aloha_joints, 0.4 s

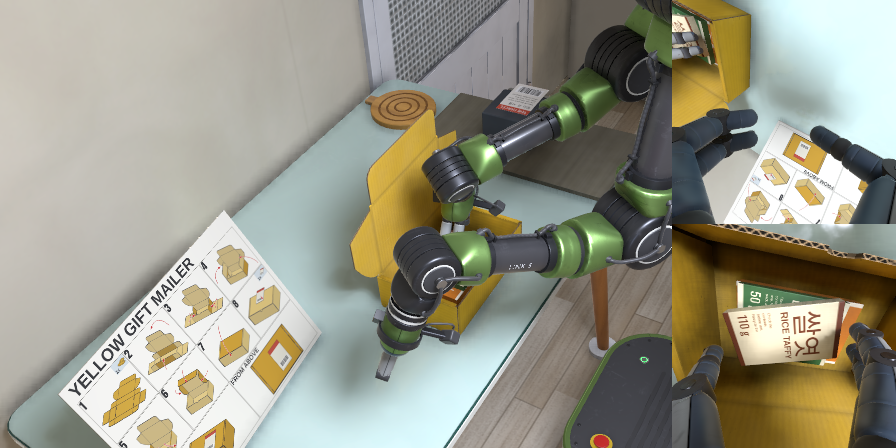R joints -57 39 41 -32 -104 -48, 442 218 72, 7 2 -100, -26 97 0, 126, tips 0 -74 146, 12 73 147, -12 73 147. L joints 55 1 109 1 -87 -123, 385 522 146, 44 -34 -83, -15 89 -44, 47, tips 0 33 129, 12 -32 131, -12 -32 131. Torso joints 658. Base. Camera -139 1175 1114, 51 -56 -65, -81 -57 -14
[0.965, 0.017, 1.902, 0.019, -1.514, -2.150, 0.38, 0.000, 0.033, 0.129, 0.012, -0.032, 0.131, -0.012, -0.032, 0.131, -0.994, 0.684, 0.717, -0.561, -1.822, -0.836, 1.00, 0.000, -0.074, 0.146, 0.012, 0.073, 0.147, -0.012, 0.073, 0.147, 0.658, 0.000, 0.000, 0.000]

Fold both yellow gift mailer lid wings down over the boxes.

[0.966, 0.017, 1.903, 0.019, -1.515, -2.150, 0.38, 0.000, 0.033, 0.129, 0.012, -0.032, 0.131, -0.012, -0.032, 0.131, -1.011, 0.359, 1.412, -0.605, -1.916, -0.879, 0.92, 0.000, -0.065, 0.146, 0.012, 0.065, 0.146, -0.012, 0.064, 0.146, 0.658, 0.000, 0.000, 0.000]
